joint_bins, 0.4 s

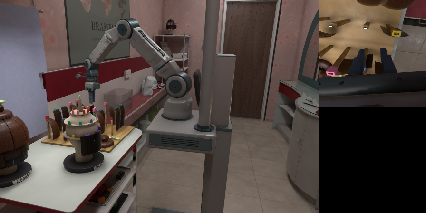R joints 9 41 -12 90 13 48 -34, 612 -161 988, 4 2 -100, 15 -99 -1, 29. Torso joints 596. Base. Camera -76 1142 1355, 19 -94 -27, -98 -20 2

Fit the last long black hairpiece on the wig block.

136 147 120 97 135 141 150 68 128 128 128 128
